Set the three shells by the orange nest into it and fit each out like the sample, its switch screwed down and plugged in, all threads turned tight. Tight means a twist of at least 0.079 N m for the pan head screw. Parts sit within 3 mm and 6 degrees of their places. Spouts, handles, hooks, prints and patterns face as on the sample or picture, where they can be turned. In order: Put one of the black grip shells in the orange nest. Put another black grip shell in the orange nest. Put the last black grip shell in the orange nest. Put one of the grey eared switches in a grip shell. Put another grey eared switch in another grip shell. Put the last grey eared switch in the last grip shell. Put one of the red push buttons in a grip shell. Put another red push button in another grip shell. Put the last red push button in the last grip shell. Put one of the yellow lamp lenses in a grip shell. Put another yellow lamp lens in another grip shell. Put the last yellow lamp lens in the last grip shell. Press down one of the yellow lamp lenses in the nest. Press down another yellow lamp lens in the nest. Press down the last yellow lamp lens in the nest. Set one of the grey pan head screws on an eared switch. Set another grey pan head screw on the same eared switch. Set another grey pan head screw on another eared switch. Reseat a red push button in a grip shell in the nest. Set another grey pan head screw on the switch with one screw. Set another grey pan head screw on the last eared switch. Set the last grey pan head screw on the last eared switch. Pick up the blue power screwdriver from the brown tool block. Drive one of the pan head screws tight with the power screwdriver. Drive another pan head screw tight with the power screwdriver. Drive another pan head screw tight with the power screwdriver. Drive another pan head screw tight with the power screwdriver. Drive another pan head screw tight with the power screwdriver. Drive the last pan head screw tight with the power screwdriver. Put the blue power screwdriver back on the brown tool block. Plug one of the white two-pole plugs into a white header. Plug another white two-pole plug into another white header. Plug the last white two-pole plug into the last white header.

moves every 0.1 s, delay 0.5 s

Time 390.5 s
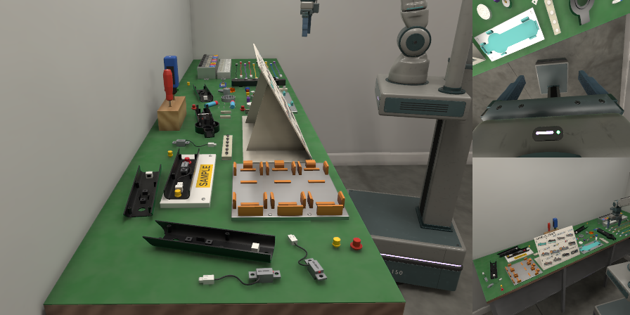C524 R575547674500600500528500596110e653457647

hold
R500498500
R500492500e500492500
R500485500e500484500
R500478500e500479500
R500474500e502478500
R500475500e501478500
R500477500e500478500
R500479500e500478500
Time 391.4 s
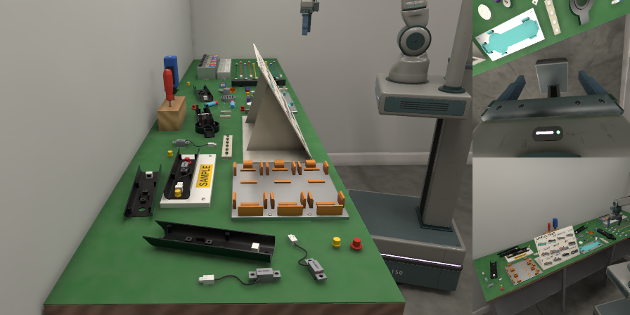C524 R575544674500600500528500596110e653456647

R500478500e500478500
R501478500e500478500
R500479500e500478500
R500479500e500478500
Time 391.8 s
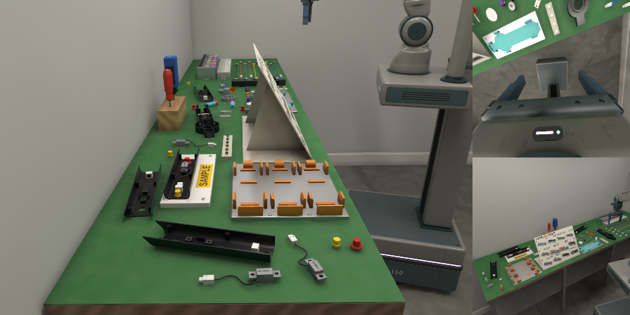C524 R575534674500600500528500596110e654447647

R500480500e499479500
R500484500e498479500
R500492500e498486500
hold
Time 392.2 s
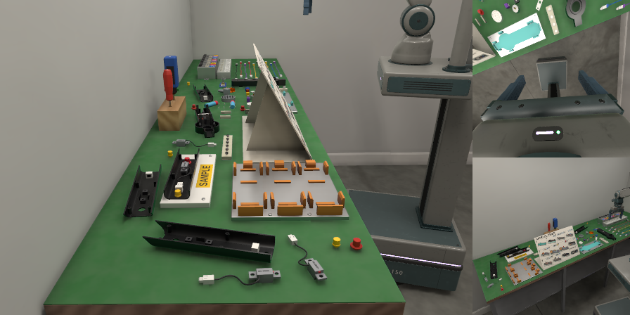C524 R575525674500600500528500596110e654438647

hold
hold
hold
hold
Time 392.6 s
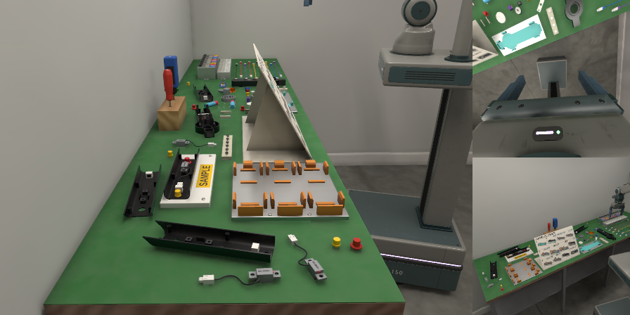C524 R575517674500600500528500596110e653429647

B502500504
B508500513
B515500527
B522501540
B529501551
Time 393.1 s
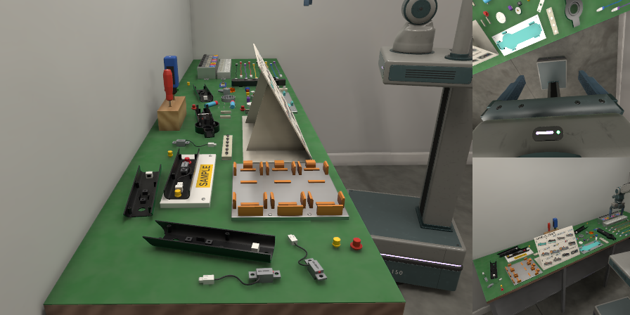C524 R575517674500600500528500596110e653427647

R500500499 B535502560
R499500499 B539502567
B542503574
B545503578
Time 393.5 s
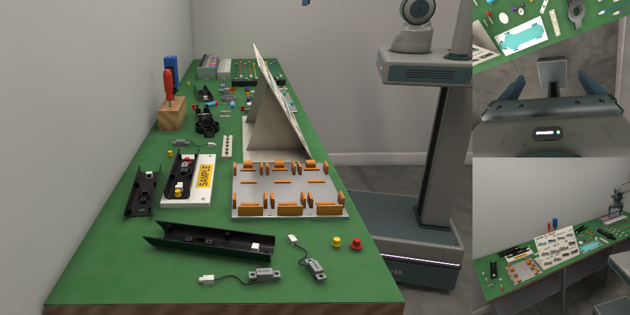C524 R572517671500600500525500597110e650427647

B546504581
R499500499 B546504580
B545504578
B543503572
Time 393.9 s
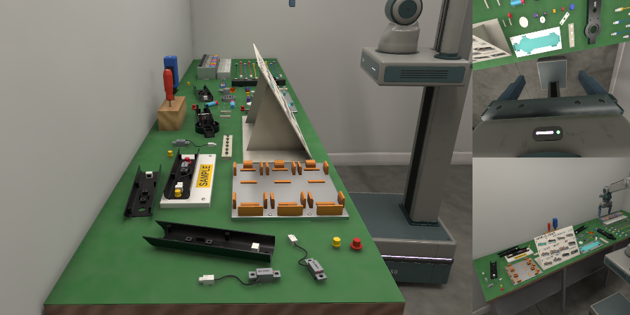C524 R554517653500600500508500600110e635427643

B539503566
B535502559
R501500501 B530502551
B523502539
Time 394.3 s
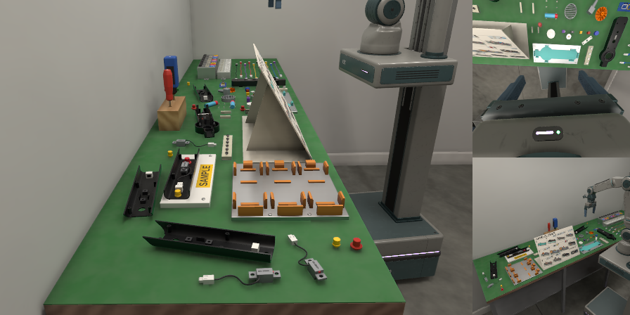C524 R535517625500600500485500599110e616427634

B516501528
R501499502 B509501514
R500499502 B503501506
B500501507
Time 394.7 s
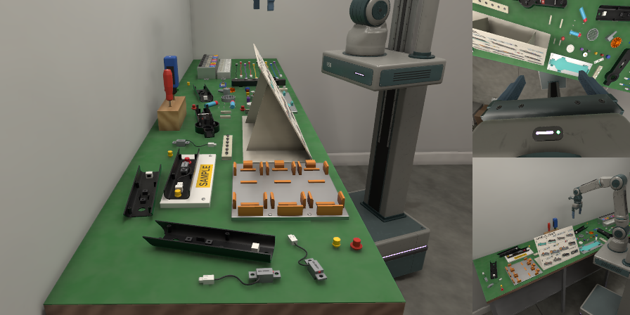C524 R523517597500600500466500594110e601427622

B501501516
B502501528
R500500499 B503501538
R501500499 B503501545
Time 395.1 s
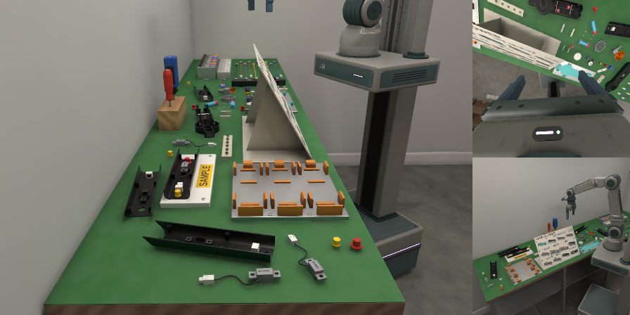C524 R520517584500600500457500590110e596427616

B504501551
B504501557
B505501563
B505501569
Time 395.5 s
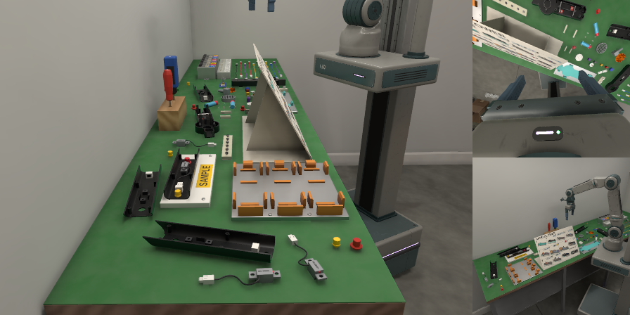C524 R522517580500600500454500589110e596427615

B505501574
B505501578
B506501582
B506502584
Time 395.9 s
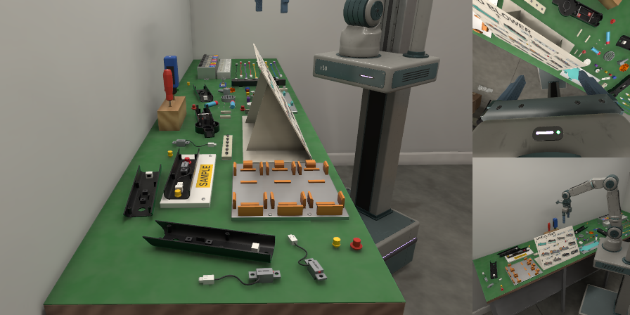C524 R529517564500600500442500581110e597427609

R501500499 B506502585
B505502584
B505502583
B505502582
